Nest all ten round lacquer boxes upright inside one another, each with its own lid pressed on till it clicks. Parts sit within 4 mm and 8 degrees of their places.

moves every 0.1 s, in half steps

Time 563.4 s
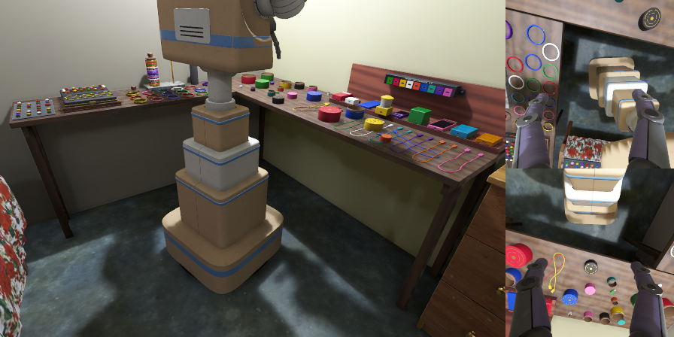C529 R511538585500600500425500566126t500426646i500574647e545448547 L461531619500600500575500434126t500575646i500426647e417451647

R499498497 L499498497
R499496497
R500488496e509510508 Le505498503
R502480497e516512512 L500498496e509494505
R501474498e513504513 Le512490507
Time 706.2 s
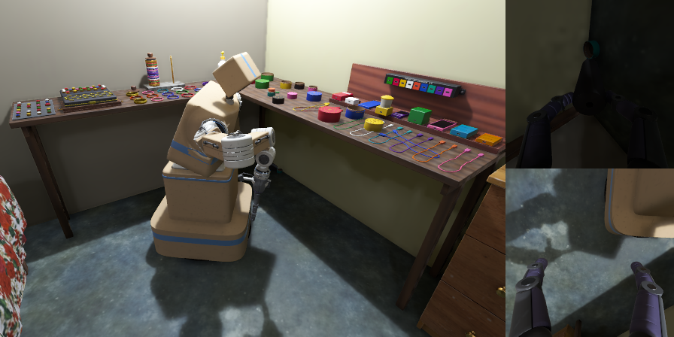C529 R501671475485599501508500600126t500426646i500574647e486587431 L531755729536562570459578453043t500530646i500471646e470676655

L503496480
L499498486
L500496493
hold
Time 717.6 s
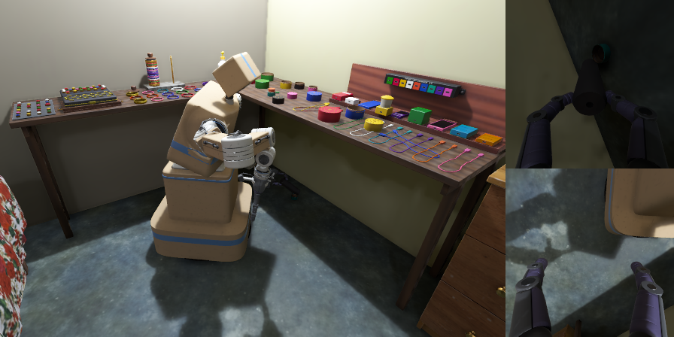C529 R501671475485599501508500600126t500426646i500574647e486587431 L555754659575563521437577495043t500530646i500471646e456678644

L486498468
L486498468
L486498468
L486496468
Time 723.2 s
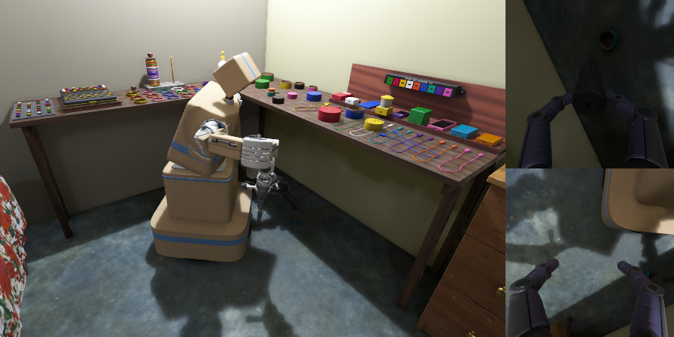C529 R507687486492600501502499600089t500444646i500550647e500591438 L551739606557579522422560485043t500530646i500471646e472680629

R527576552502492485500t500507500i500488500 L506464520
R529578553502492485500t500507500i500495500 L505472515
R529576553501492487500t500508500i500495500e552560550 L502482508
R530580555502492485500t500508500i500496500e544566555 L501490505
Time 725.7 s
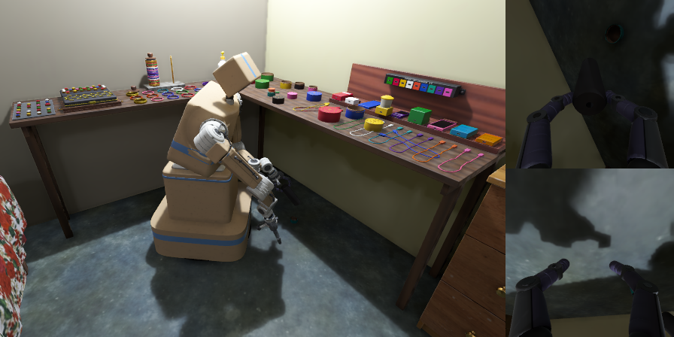C529 R536769536533594510473500596062t500460646i500539646e506659493 L552735610557579522422560485043t500530646i500471646e473680631

B500500501
B502498507
B506495517
B510492529
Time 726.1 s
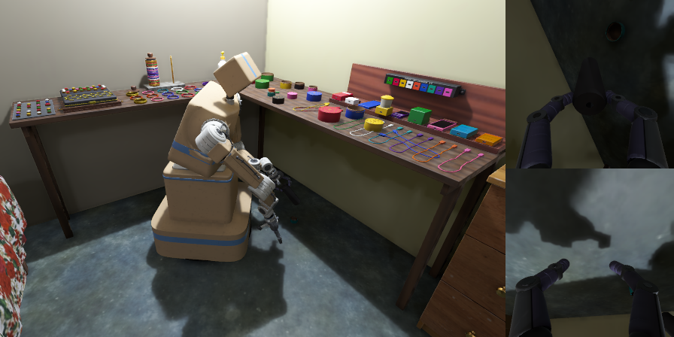C529 R538769537533594510471500596062t500460646i500539646e509659494 L552735611556579524422560483043t500530646i500471646e472680631

B514489541
B517487551
B519485560
B522482568
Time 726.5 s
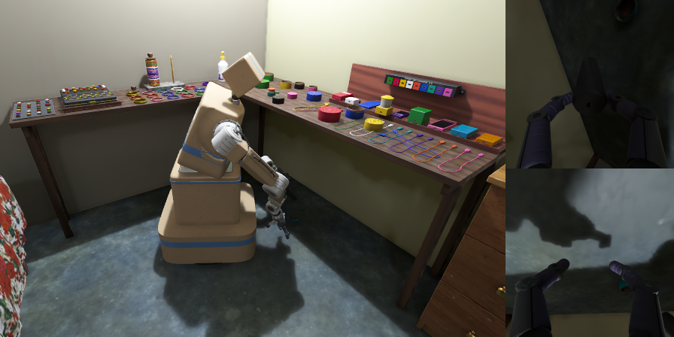C529 R548769547531594515457500590062t500460646i500539646e526659500 L550735623552579532425560472043t500530646i500471646e469680630

B524481572
B526481575
B526481577
B525481575
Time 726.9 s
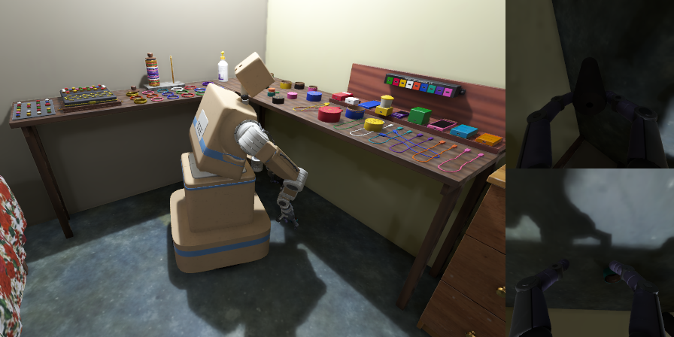C529 R560769565526594522437500578062t500460646i500539646e549659513 L545735639544579543434560456043t500530646i500471646e464680628

B523482570
B522483565
B519485557
B516487548
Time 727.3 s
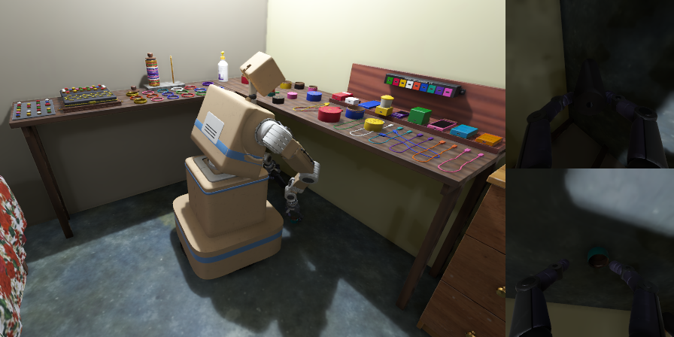C529 R567769582522594527423500564062t500460646i500539646e567659530 L538735651534579551444560443043t500530646i500471646e460680624

B512490536
B508493526
B504496513
hold
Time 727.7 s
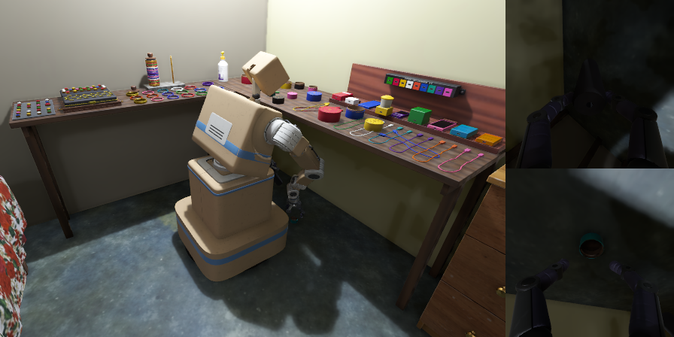C529 R569769589519594528418500557062t500460646i500539646e573659537 L534735656530579553449560439043t500530646i500471646e459680623

hold
hold
R498508499
R496520500
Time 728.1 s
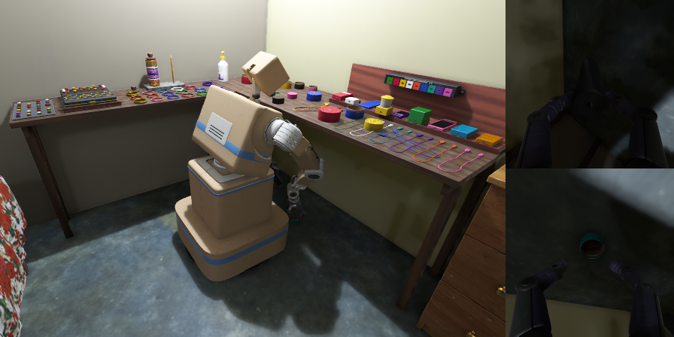C529 R569770589519594528418500558062t500460646i500539646e572659537 L534735656530579553449560439043t500530646i500471646e459680623

R495522501
R496522502
R497520501
R498518499e471518498
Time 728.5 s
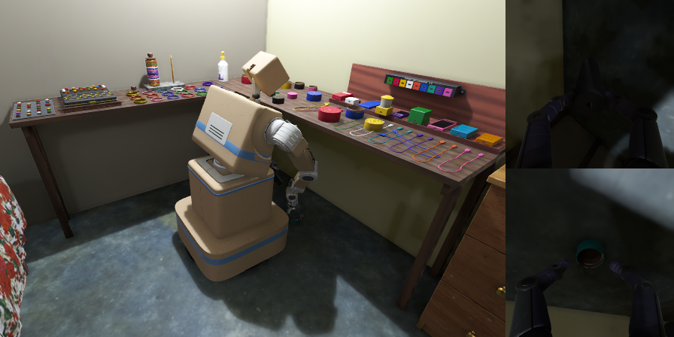C529 R568775589519594528418500558062t500460646i500539646e566663538 L534735656530579553449560439043t500530646i500471646e459680623

R498518499e466520498
R501518498e465516504
R500512500
R498506499
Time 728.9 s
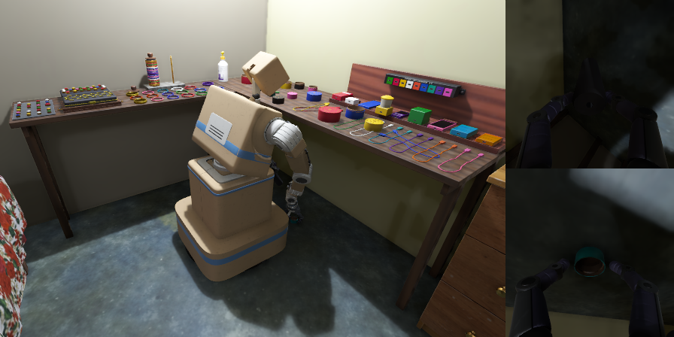C529 R568780589519594528418499558062t500460646i500539646e559666539 L534735656530579553449560439043t500530646i500471646e459680623

R499502497
hold
R500496500
hold
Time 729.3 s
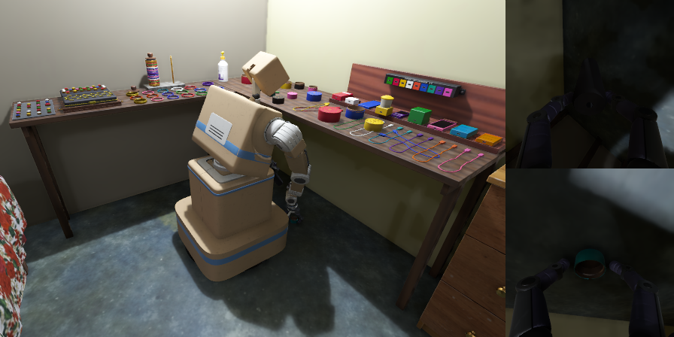C529 R568781589519594528418500558062t500460646i500539646e558667539 L534735656530579553449560439043t500530646i500471646e459680623

hold
hold
hold
R502496501
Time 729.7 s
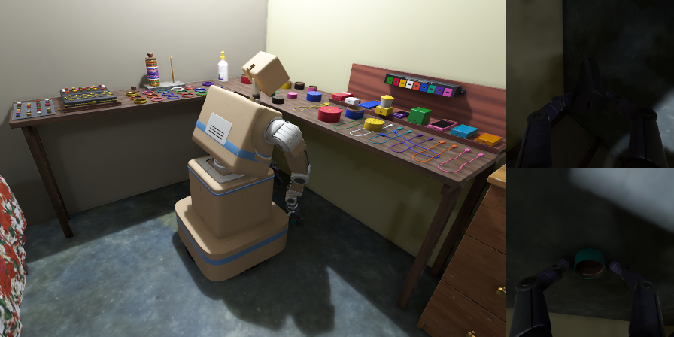C529 R568781589519594528418500558062t500460646i500539646e558667539 L534735656530579553449560439043t500530646i500471646e459680623

hold
hold
hold
Rt500512500i500488500
R499496497
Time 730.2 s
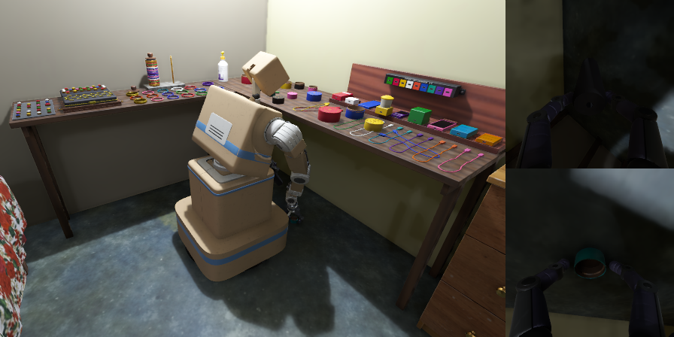C529 R568781589519594528418500558058t500462646i500537647e558667539 L534735656530579553449560439043t500530646i500471646e459680623

Rt500512500i500488500
Rt500512500i500488500
Rt500503499i500496499
Rt500503498i500493498
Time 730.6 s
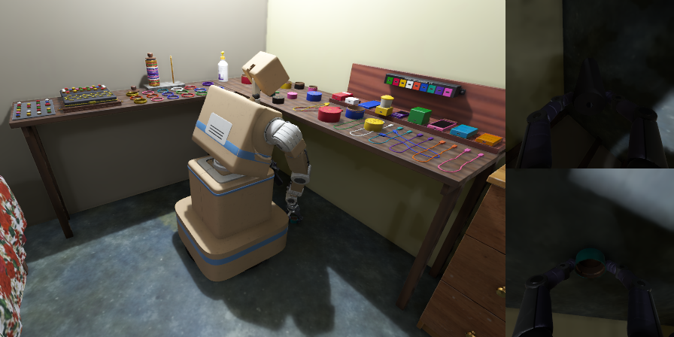C529 R568780589519594528418500558043t500471647i500530647e558666539 L534735656530579553449560439043t500530646i500471646e459680623

hold
hold
R498494499
R498488499
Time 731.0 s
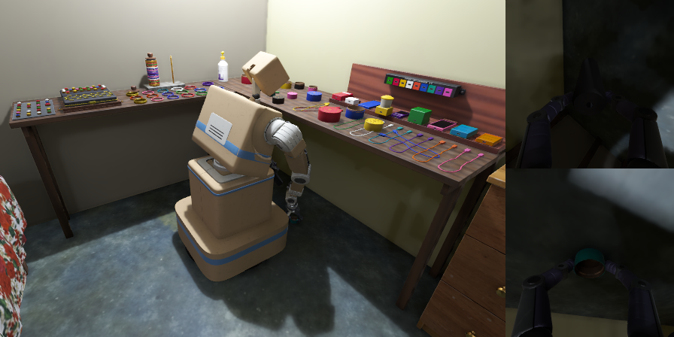C529 R568780589519594528418500558043t500470646i500529647e558666539 L534735656530579553449560439043t500530646i500471646e459680623

R500478500
R500468500
R501458498
R501452498
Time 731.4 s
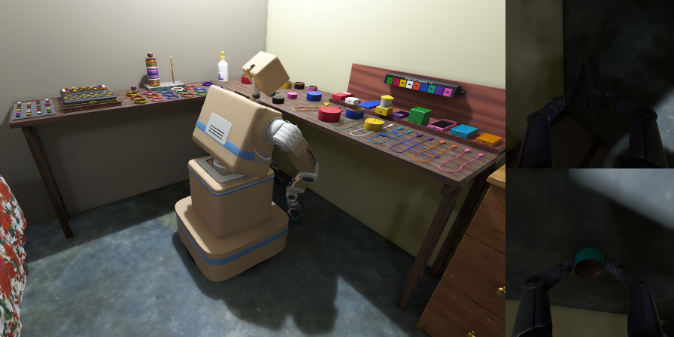C529 R568773589520594528418500558043t500470646i500529647e567663536 L534735656530579553449560439043t500530646i500471646e459680623

R500452500
R500456500
R499470497
R500484500
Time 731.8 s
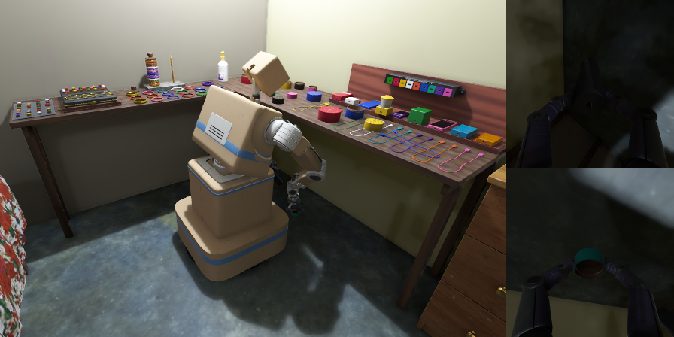C529 R568765589519594528418500558043t500470646i500529647e575659534 L534735656530579553449560439043t500530646i500471646e459680623

hold
hold
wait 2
B498500501
B490499501
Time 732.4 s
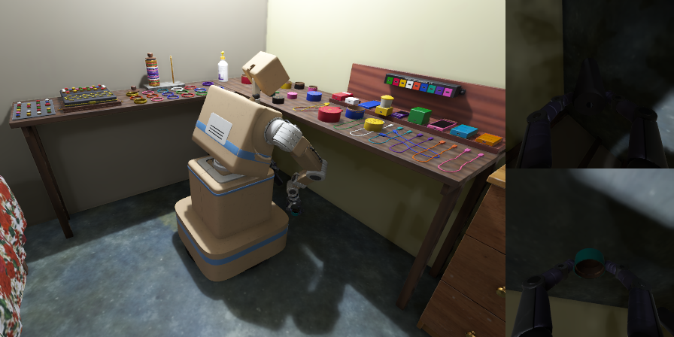C529 R567765589519594528418500557043t500470646i500529647e575659534 L534735656530579553449560439043t500530646i500471646e459680622

B478498500
B467497500
B459496500
B450496500
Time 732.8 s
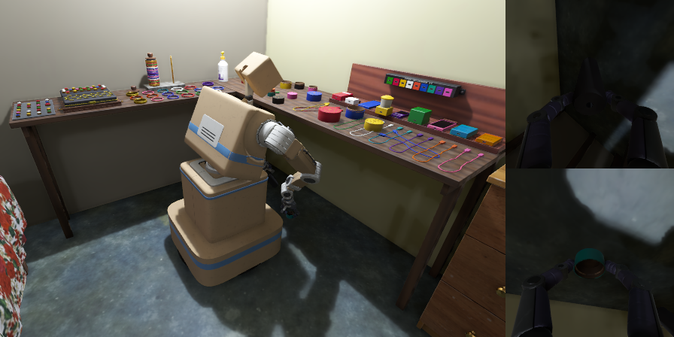C529 R557765581519594528418500557043t500470646i500529647e565658525 L524735647530579553449560439043t500530646i500471646e449680614

B442495501
B439495501
B436495501
B434494500
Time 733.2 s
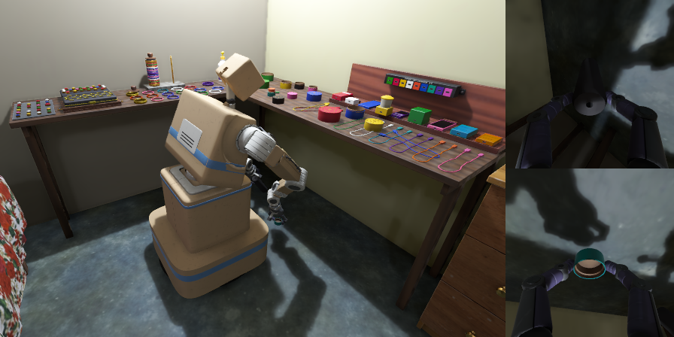C529 R536765564519594528418500557043t500470646i500529647e544659509 L503735631530579553449560439043t500530646i500471646e428680597

B437494500
B440495501
B445495501
B453496500
